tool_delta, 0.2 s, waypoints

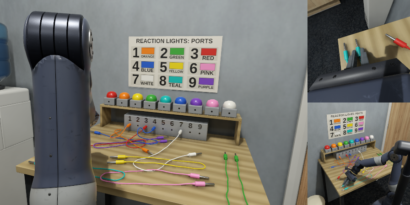R -357 339 663, -65 74 19, 28 0 96, 13. Base. Camera 1175, 1 20 98, 100 -3 0

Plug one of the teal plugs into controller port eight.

R501499499500500500487
